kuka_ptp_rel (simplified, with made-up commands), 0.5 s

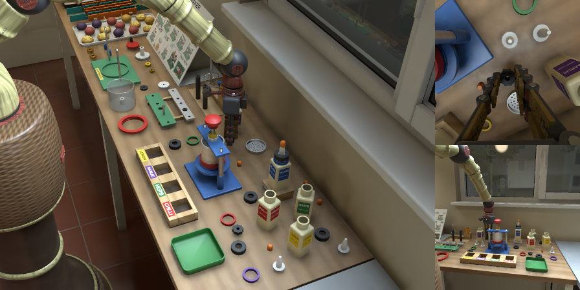R joints -4 49 25 64 0 42 18, 734 55 914, -1 -1 -100, 23 97 -1, 25. Torso joints 378. Base. Camera 516 -1274 2001, 10 76 -64, 99 -12 1

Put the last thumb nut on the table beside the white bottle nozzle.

PTP_REL {A1 -0.06, A2 3.77, A3 0.13, A4 -2.43, A5 0.27, A6 -1.39, A7 -0.13}
GRIP(40.5)
